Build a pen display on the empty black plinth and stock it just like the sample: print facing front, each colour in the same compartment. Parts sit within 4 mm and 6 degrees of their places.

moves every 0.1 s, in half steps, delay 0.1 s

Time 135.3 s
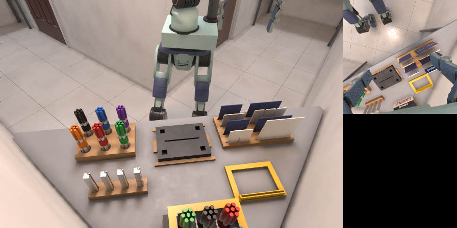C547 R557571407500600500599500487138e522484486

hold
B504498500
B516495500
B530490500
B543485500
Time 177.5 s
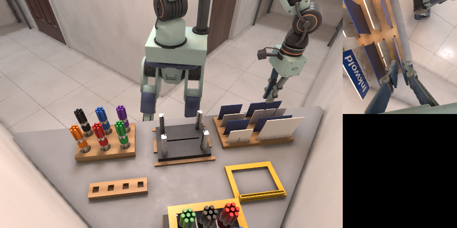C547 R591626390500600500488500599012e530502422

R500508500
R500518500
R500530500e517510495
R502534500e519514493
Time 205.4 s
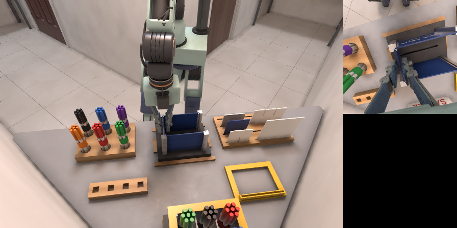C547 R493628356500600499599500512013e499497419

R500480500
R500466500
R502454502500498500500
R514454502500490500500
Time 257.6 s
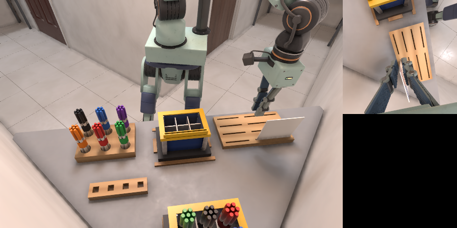C547 R571611360499600502488498599013e515501415

R602508503
R586512504
R565518501
R536520500
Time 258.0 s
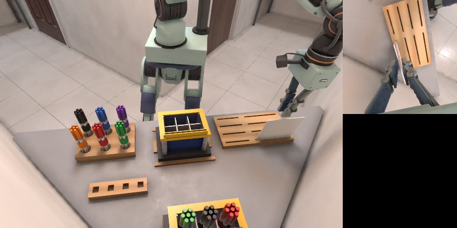C547 R589613360499600503488497599013e527510410

R514520500
R502512500
hold
hold
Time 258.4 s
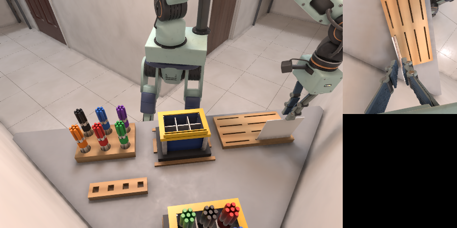C547 R594617360500600503489497599013e531513408

hold
R500508500
R500518500
R500530500
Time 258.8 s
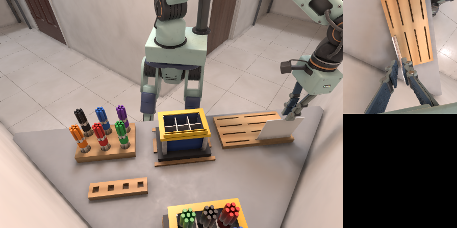C547 R594618360500600502488498599013e530513408

R500534498
R500528500
R500516500
R500506500
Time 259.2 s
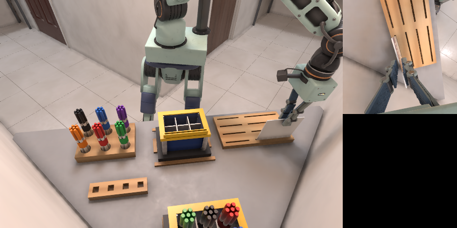C547 R594624360500600502488498599013e532515406

R500502500
R500500500500500500487
hold
hold
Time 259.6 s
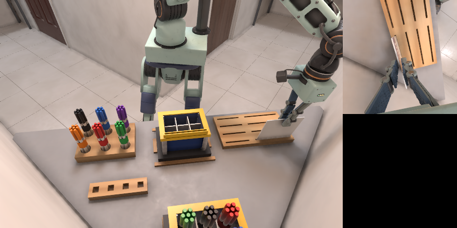C547 R594625360500600502488498599008e532516406

hold
hold
hold
hold
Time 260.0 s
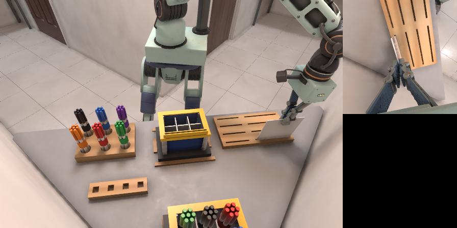C547 R594625360500600502488498599001e532516406

R500490500
R500478500
R500458500
R496442499
R483426497
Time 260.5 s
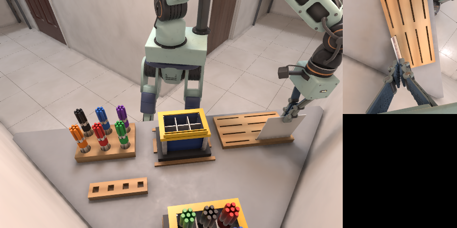C547 R594620360500600502488498599001e531514407

R468416493
R448418490500500502500
R429428487
R414444484
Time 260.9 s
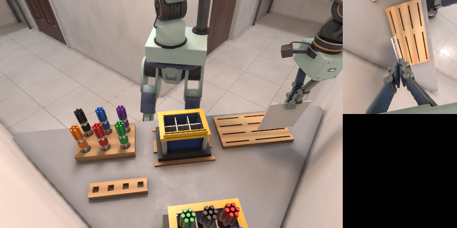C547 R588603359500600502488498599001e524506412

R408458485
R404468481500500502500
R400472482
R400480482501500504500
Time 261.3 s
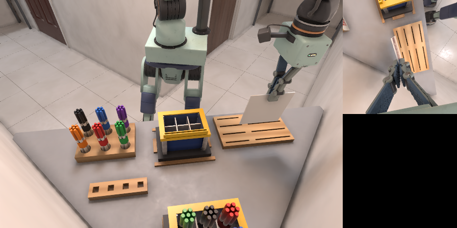C547 R568593355500600502488498599001e513499418

R399484480
R397484480
R398484482
R400482482498500502500
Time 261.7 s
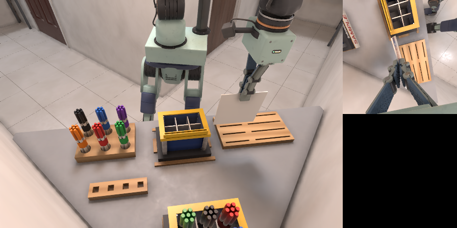C547 R546589351498600502488498599001e504495423

R399484480
R401486480
R408490481
R425502486498500502500
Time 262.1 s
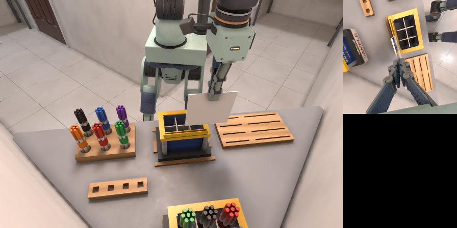C547 R524585347498600501488499599001e498493427

R446514491
R473522494
R489522498
R498514500
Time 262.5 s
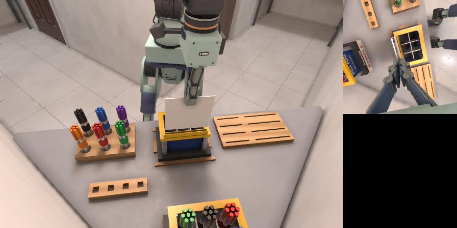C547 R512588345497600501488499599001e494493427

hold
hold
hold
R502504500
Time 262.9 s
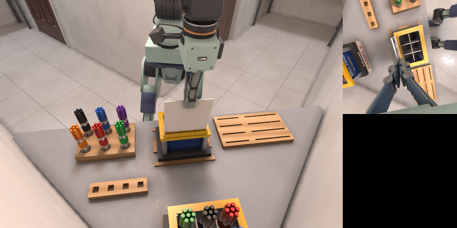C547 R511589345497600500488499599001e494493426

R502510500
R502510500
R500508500
R502508502
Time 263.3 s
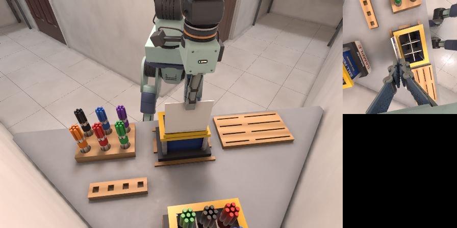C547 R512591345497600500488499599001e494493426

R504508501
R502508502
R500508500
hold
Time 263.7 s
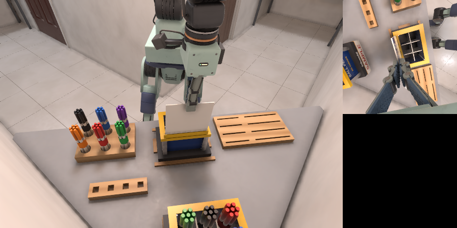C547 R512593345496600500488499599001e494494425

R500502500
R500500500
hold
R498500500
R496506499500500498500
R494510499501500494500
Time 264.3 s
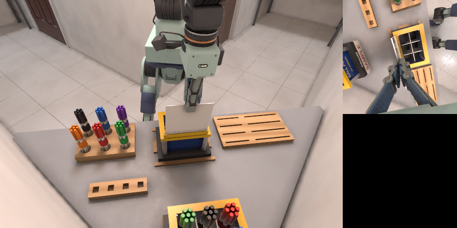C547 R512593345497600500488499599001e494494425

R494512499
R496510501
R500506500500500498500
hold
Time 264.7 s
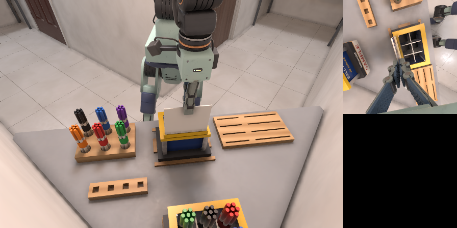C547 R511596345500600501488499599001e493494424

R500502500500500500500
hold
R500502500500500500510
R500502500500500500507
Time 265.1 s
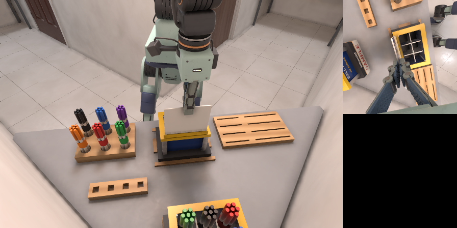C547 R511596345500600501488499599001e493494424

hold
hold
R500498500
R500488500
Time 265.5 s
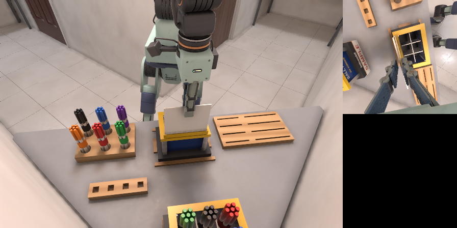C547 R511596345500600501488499599013e493494424

R500474500
R500456500
R496446499500502500531
R482452501500510500500
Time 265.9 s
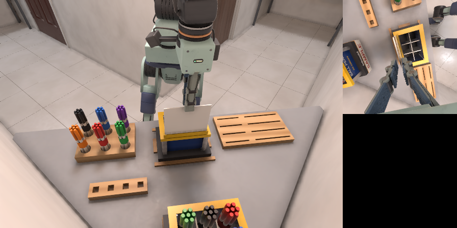C547 R511589345500600501488499599013e493493426

R464468500500520500500
R447490501500528500500
R435506501500534500500
R431516501500536500500
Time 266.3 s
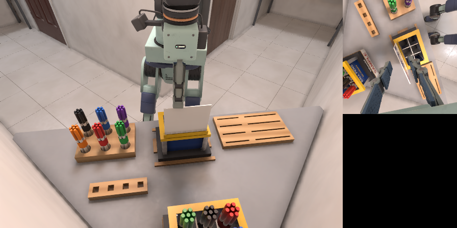C547 R502584345500600500505500600044e492492429

R434520503500536500500
R433522501500536502500
R431520501500534502500
R429522502500536500500
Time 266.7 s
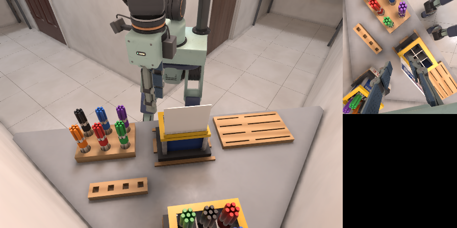C547 R489587345500600500528500596044e489492429

R431522501500536500500
R433522501500536502500
R433520501500536502500
R433520501498536500500
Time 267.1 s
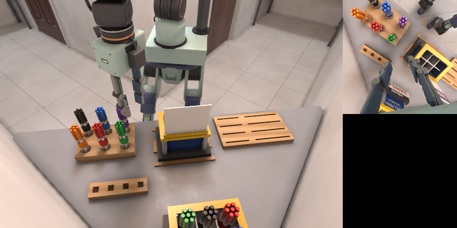C547 R472593346500600501556499583044e485494427

R431520501498536500500
R431520501500536502500
R433522501500534502500
R431522501500536500500
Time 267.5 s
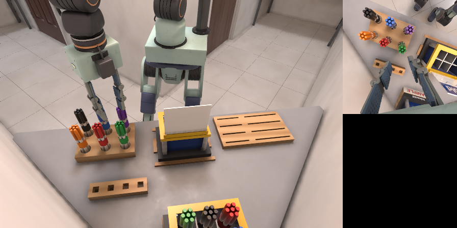C547 R457597346500600500577500564044e481496425

R431520501498536500500
R431522501498536500500
R433522501498536502500
R434522503500536502500
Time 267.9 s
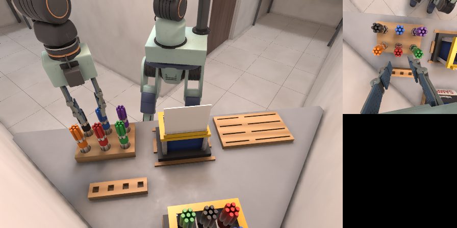C547 R442602346500600500591500541044e476499421

R434522503500534500500
R435526501500532500500
R445530501498528500500
R470528501498518502500
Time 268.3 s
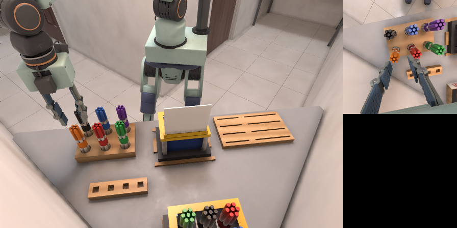C547 R428607347500600500599500517044e470504417

R486522502
R498512500
R500504500500500500500
hold
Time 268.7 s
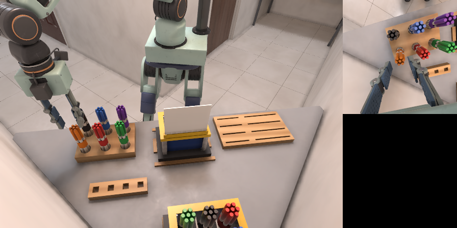C547 R425611347499600500599501512044e468506415

hold
R502508500
R502516500
R500526500
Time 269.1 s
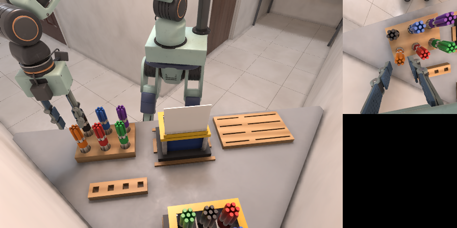C547 R425612347500600500599500511044e468506415

R500532500
R500526500
R500514498
R500506500
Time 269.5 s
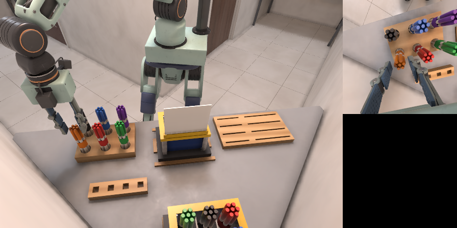C547 R425618347500600500599500511044e467508414

hold
hold
R500500500500500500460
R500500500500500500460
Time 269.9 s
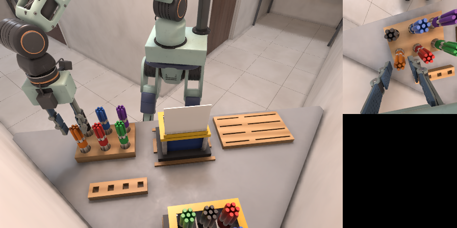C547 R425618347500600500599501511044e467508413

R500500500500500500460
R500500500500500500465
hold
hold
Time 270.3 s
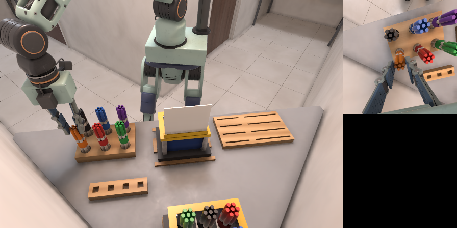C547 R425618347500600500599501511029e467508413

R500498500
R500488500
R500476500
R500462500
